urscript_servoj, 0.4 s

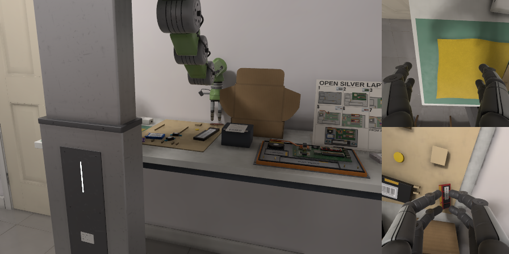R joints -3 50 -4 51 139 119 128, 662 -168 849, 0 -1 -100, 97 25 -1, 12, tips 19 -14 146, 18 14 146, -18 14 146, -18 -14 147. L joints 30 -24 76 66 105 164 168, 406 386 935, 0 0 -100, 5 -100 0, 126, tips 18 74 147, 18 -74 147, -18 -74 147, -18 74 147. Torso joints 716. Base. Camera -844 -563 1220, 91 32 -26, 33 -94 1
servoj([-0.0527, 0.8677, -0.0687, 0.8873, 2.4291, 2.0825, 2.2344]) # right
rq_move(230) # right
set_thumb([0.019, -0.014, 0.146]) # right
set_index([0.018, 0.014, 0.146]) # right
set_middle([-0.018, 0.014, 0.146]) # right
set_ring([-0.018, -0.014, 0.147]) # right
servoj([0.5270, -0.4122, 1.3263, 1.1521, 1.8406, 2.8694, 2.9311]) # left
rq_move(0) # left
set_thumb([0.018, 0.074, 0.147]) # left
set_index([0.018, -0.074, 0.147]) # left
set_middle([-0.018, -0.074, 0.147]) # left
set_ring([-0.018, 0.074, 0.147]) # left
set_torso([0.716])
set_base([0.000, 0.000, 0.0000])

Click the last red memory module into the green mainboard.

servoj([-0.0487, 0.8879, -0.1030, 0.8364, 2.4917, 1.9824, 2.2950]) # right
set_index([0.018, 0.014, 0.147]) # right
set_ring([-0.018, -0.015, 0.147]) # right
